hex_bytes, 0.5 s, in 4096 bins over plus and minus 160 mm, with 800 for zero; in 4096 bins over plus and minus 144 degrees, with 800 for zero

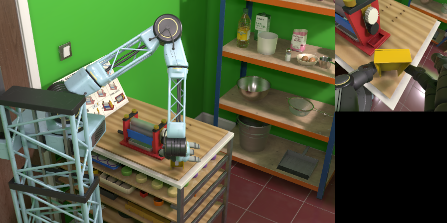R 41 1236 1706, 4 67 74, 100 -4 -2, 56, tips 0 -40 176, 30 95 176, 0 39 178, -30 95 176. Base. Camera 1347, 0 51 86, 100 0 0

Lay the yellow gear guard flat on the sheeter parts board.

7C67F08348058067FEBB680077E8238008008008008B8845800800800800800800
